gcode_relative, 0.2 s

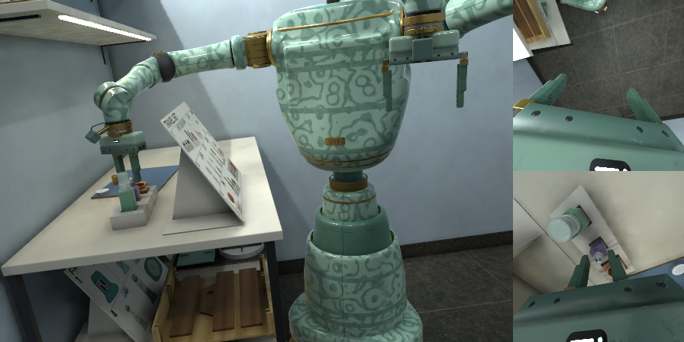R 489 -479 101, 0 0 -100, 13 -99 0, 34. L 467 245 256, 0 0 -100, 0 100 0, 110. Base. Camera 1255 268 369, -87 -42 -28, -40 91 -11

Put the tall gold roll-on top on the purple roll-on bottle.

T1 G91 G1 X-12.4 Y-5.9 Z20.6
